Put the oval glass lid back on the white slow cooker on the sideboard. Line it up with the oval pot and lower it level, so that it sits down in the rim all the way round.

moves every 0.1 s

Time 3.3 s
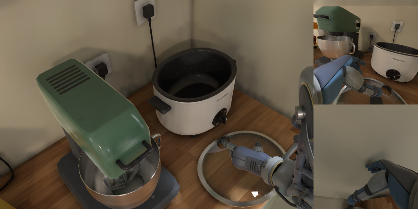C545 R629575373445507583577543547081t513490603i518589604m503590605r489590602e592536257 L545653359508554584599506486051t513504604i513417605m505463562r491466555e547554299

L518529493500502494500
L512520494500501495500
L508512495500501497500
L505506497
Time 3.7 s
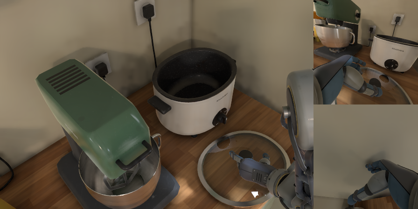C545 R629575373445507583577543547081t513490603i518589604m503590605r489590602e592536257 L550661358512553584599501485051t513504604i513417605m505463562r491466555e548561307

hold
hold
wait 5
L500498498
hold
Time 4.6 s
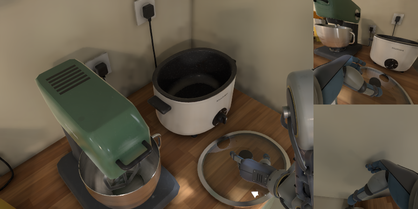C545 R629575373445507583577543547081t513490603i518589604m503590605r489590602e592536257 L550661357513553584599500485051t513504604i513417605m505463562r491466555e548562308

hold
L501500500t500498500i500501500
L502504501t500488500i500507500
L502509504
L502517508t500494500i500507500
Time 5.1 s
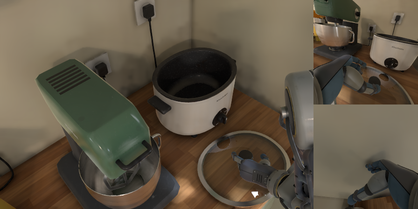C545 R629575373445507583577543547081t513490603i518589604m503590605r489590602e592536257 L551663358513553584599500485039t513495604i513423605m505463562r491466555e548564309

L503522511501500499500i500503500
L503522511t500488500i500514500m500500499r500500499
L502518509t500499500i500503500m500500501r500500501
L502512506t500485499i501516499m500500499r500500499
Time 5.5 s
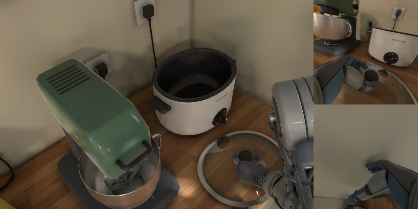C545 R629575373445507583577543547081t513490603i518589604m503590605r489590602e592536257 L551673363513553584599500485028t513488605i513433605m505463562r491466555e548573316

L502506503t500504500i500496500m500500501r500500501
L501502501
Lt499506500i499493500
Li500497500
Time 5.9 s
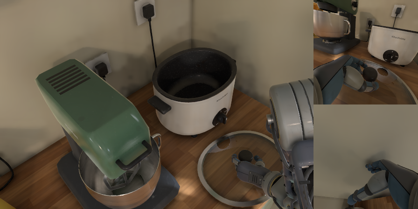C545 R629575373445507583577543547081t513490603i518589604m503590605r489590602e592536257 L552675365513553584599500485032t513491605i513429605m505464563r491466556e549576317

Lt500501500i500499500
Lt500495500i500505500
hold
Li500505500
Lt500496500i500505500
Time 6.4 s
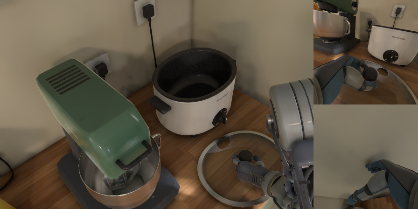C545 R629575373445507583577543547081t513490603i518589604m503590605r489590602e592536257 L552675365513553584599500485026t513488605i513434605m505463563r491466556e549575317

Lt500496500i500505500
Lt500501500i500501500
Lt501483497i502517497m500500498r500500498
Lt503466489i504533488m500500497
Lt505455480i507543479r500500497
L500495499m500500497
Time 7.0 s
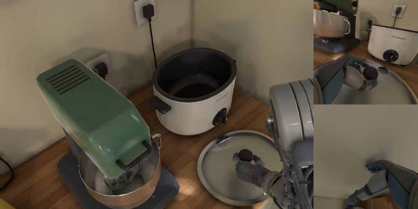C545 R629575373445507583577543547081t513490603i518589604m503590605r489590602e592536257 L552675365513553584599499485022t513484604i515436605m505463560r491466553e549576317

L500490499500500501500t504456479i502543477r500500498
L501481499m500500497r500500498
L501472498r500500498
L500462498500498500500
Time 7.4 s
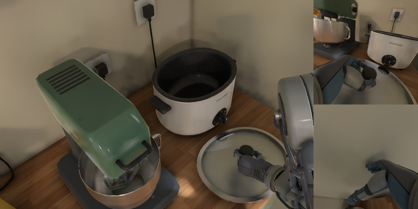C545 R629575373445507583577543547081t513490603i518589604m503590605r489590602e592536257 L552666364512553584599500485021t511483604i513435605m505463557r491466551e549569313

L501455499500496500500t508459480m500500498r500499498
L502451499500495500500
L501450500500494500500i508546477m500500498r500499498
L500454502500495500500
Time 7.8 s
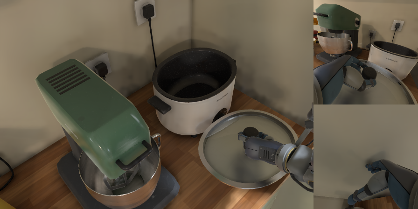C545 R629575373445507583577543547081t513490603i518589604m503590605r489590602e592536257 L552645365506553584600500493021t512483604i512435605m505463555r491465549e551552298

L498460504501496501500m500499498r500499498
L497468506501496501500
L498475507500497500500
L498483505500498500500
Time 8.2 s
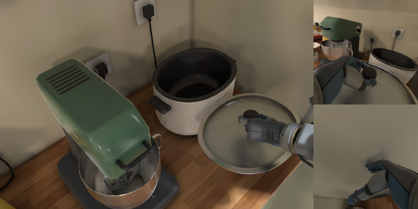C545 R629575373445507583577543547081t513490603i518589604m503590605r489590602e592536257 L550633368502553585600500498022t512483604i511435605m505462553r491464547e552545288

L498489503
hold
hold
hold
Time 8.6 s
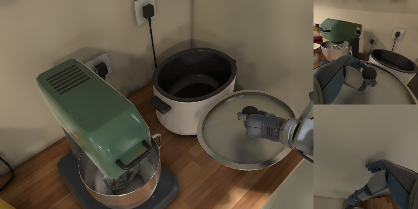C545 R629575373445507583577543547081t513490603i518589604m503590605r489590602e592536257 L550631369501553585600500499022t512483604i511435605m505462553r491464547e552544286

hold
hold
L500494500
L499489503
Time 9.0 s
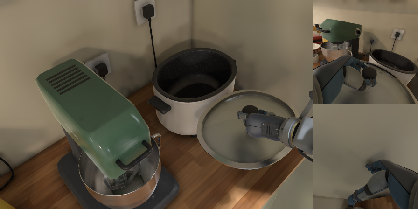C545 R629575373445507583577543547081t513490603i518589604m503590605r489590602e592536257 L550631369501553585600500499022t512483604i511435605m505462553r491464547e552543286

L495485510
L490483519
L485484531
L481488540
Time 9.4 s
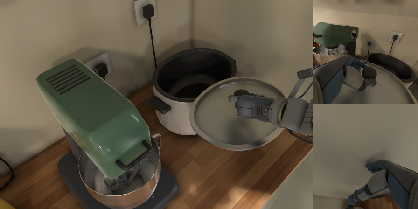C545 R629575373445507583577543547081t513490603i518589604m503590605r489590602e592536257 L544624380501553585600500499022t513483604i511435605m505462553r491464547e550543286

L478492544
L478494545500501500500
L477497546e485520524
L478499546501501500500
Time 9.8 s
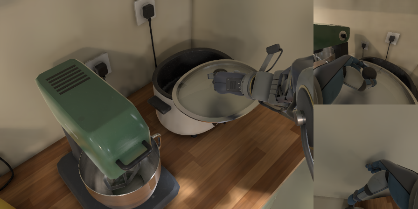C545 R629575373445507583577543547081t513490603i518589604m503590605r489590602e592536257 L534623401502553584600500498022t513483604i511435605m505462553r491464547e544551295

L479500545501501500500
L480500543t505459481r500499500
L482501538
L484500532
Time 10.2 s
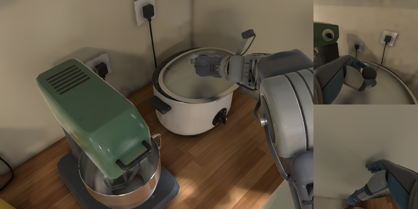C545 R629575373445507583577543547081t513490603i518589604m503590605r489590602e592536257 L525624419502553585600500497022t512483604i511435605m505462553r491464547e540562306

L488500525
L491501519
L494504512
L497506507
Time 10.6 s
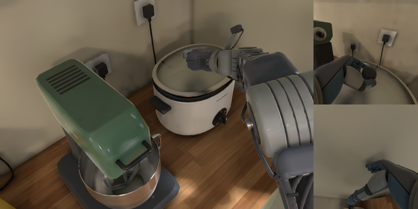C545 R629575373445507583577543547081t513490603i518589604m503590605r489590602e592536257 L521626427502553585600500497022t511483604i511435605m505462553r491463547e538569312

L499506503
L500506500
L501506499
L501506498
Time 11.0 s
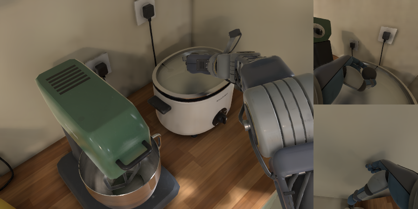C545 R629575373445507583577543547081t513490603i518589604m503590605r489590602e592536257 L521630428502553585600500497022t511483604i511435605m505462553r491463547e538572313

L501505498
L501504498
L501502499
hold
L500501499
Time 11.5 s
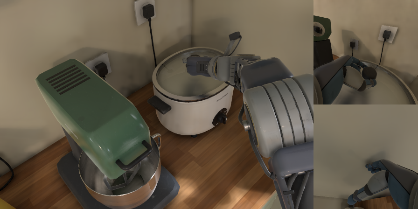C545 R629575373445507583577543547081t513490603i518589604m503590605r489590602e592536257 L521631428502553585600501497022t512483604i512435605m505462553r491463547e538572314

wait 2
L500502499t502477493i503526493
Lt499500500i500501500
Lt500502500i500497500
Lt500503499i500495500
Lt500512499i500490500m500501502r500501502
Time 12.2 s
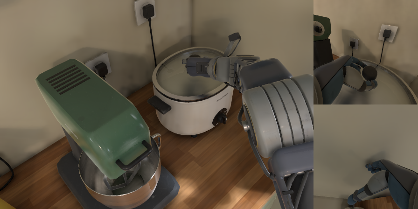C545 R629575373445507583577544547081t513490603i518589604m503590605r489590602e592536257 L520632428502553585600500497028t512487604i512431605m505462553r491463547e538573314

Lt500514499i500488500m500500505r500501504
Lt501508500i501495500m500500505r500501504
L501498499t501501501i501502500m500500505r500501505
L501497497t500498501m500500504r500501504
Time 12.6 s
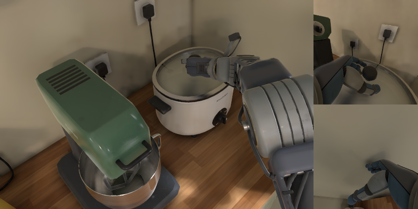C545 R629575373445507583577543547081t513490603i518589604m503590605r489590602e592536257 L521632428502553585600500497040t513497604i513425605m505463559r491465553e538573314

L501495495m500501504r500501503
L500491491i500501500r500501502
L499486486t500499500m500500501
L499481480
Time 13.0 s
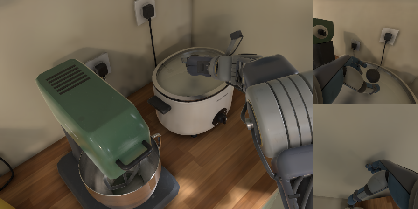C545 R629575373445507583577543547081t513490603i518589604m503590605r489590602e592536257 L520628423502553585600500497038t512495604i513426605m505464562r491466555e538568311

L499477474
L499474470
L500473469
L500476471
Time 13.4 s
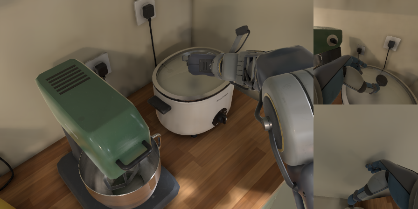C545 R629575373445507583577543547081t513490603i518589604m503590605r489590602e592536257 L520617411502553585600500497038t513495604i513426605m505463562r491466555e538556300

L499481476
L499487482
L500492488
L501495493
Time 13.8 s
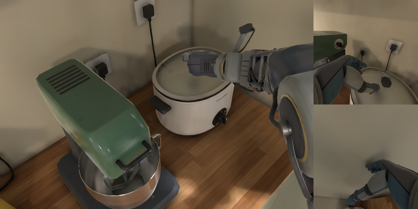C545 R629575373445507583577543547081t513490603i518589604m503590605r489590602e592536257 L520612404502553585600500497038t513495604i513426605m505463562r491466555e539549293

hold
hold
hold
hold
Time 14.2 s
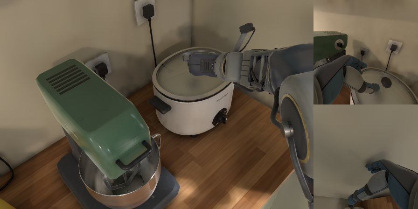C545 R628575373445507583577543547081t513490603i518589604m503590605r489590602e592536257 L520612404502553585600500497038t513495604i513426605m505463562r491466555e539549292

hold
hold
hold
hold
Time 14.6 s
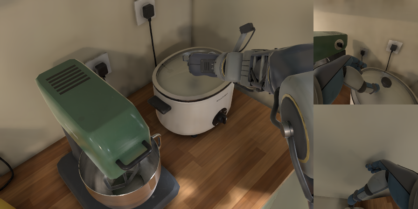C545 R628575373445507583577543547081t513490603i518589604m503590605r489590602e592536257 L520612404502553585600500497038t513495604i513426605m505463562r491466555e539549292

done
